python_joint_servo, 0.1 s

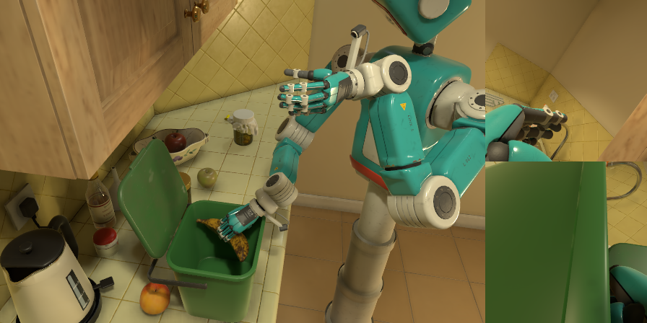R joints 27 22 -51 88 -17 -67 36, 395 -121 1062, 24 -46 -86, 96 22 15, 25, tips 11 11 82, 13 45 83, 3 46 83, -9 46 80, -18 38 72. L joints 67 15 -33 124 3 -90 125, 391 33 1500, 72 -70 2, -69 -72 -5, 63, tips 10 8 81, 14 -69 82, 3 -70 83, -8 -70 80, -19 -69 68. Torso joints 628. Camera 720 407 1716, -46 -67 -58, -83 56 0
right.servo_j([0.465, 0.380, -0.892, 1.530, -0.305, -1.168, 0.624])
right.gripper.move(0.025)
right.move_thumb(0.011, 0.011, 0.082)
right.move_index(0.013, 0.045, 0.083)
right.move_middle(0.003, 0.046, 0.083)
right.move_ring(-0.009, 0.046, 0.080)
right.move_little(-0.018, 0.038, 0.072)
left.servo_j([1.177, 0.265, -0.575, 2.172, 0.057, -1.576, 2.173])
left.gripper.move(0.063)
left.move_thumb(0.010, 0.008, 0.081)
left.move_index(0.014, -0.069, 0.082)
left.move_middle(0.003, -0.070, 0.083)
left.move_ring(-0.008, -0.070, 0.080)
left.move_little(-0.019, -0.069, 0.068)
torso.move(0.628)

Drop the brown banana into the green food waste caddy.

right.servo_j([0.465, 0.381, -0.891, 1.532, -0.304, -1.169, 0.623])
right.gripper.move(0.018)
right.move_thumb(0.010, 0.011, 0.084)
right.move_index(0.013, 0.055, 0.085)
right.move_middle(0.003, 0.058, 0.084)
right.move_ring(-0.009, 0.060, 0.081)
right.move_little(-0.021, 0.055, 0.073)
